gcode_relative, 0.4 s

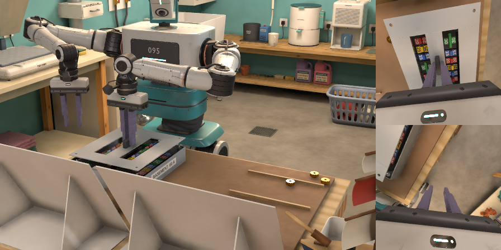R 353 -228 112, 0 0 -100, 44 -90 0, 36. L 423 64 119, 0 0 -100, 1 -100 0, 14. Base. Camera 1746 979 749, -83 -44 -34, -46 89 -1

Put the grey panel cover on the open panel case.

T2 G91 G1 X-1.7 Y-0.9 Z-12.0 A0.0 B0.0 C0.0 S0.0
